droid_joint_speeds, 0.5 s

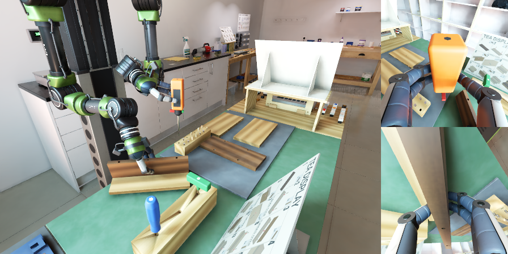R joints -5 -13 111 -17 -66 -116, 464 -174 69, 17 33 -93, -66 74 14, 8, tips 0 -13 144, 12 13 145, -12 12 145. L joints -59 -6 121 -50 -60 153, 466 -25 294, 81 43 -40, 48 -88 2, 35, tips 0 26 144, 12 -27 146, -12 -25 146. Torso joints 727. Base. Camera 932 -538 534, -55 70 -46, 79 61 -1

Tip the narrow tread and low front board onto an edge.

[-0.11, -0.05, -0.11, -0.30, 0.20, 0.07, 1.00, 0.000, 0.000, 0.000, 0.000, 0.000, 0.000, 0.000, 0.000, 0.000, 0.00, 0.00, 0.00, 0.00, 0.00, 0.00, 0.84, 0.000, 0.000, 0.000, 0.000, 0.000, 0.000, 0.000, 0.000, 0.000, 0.000, 0.000, 0.000, 0.000]
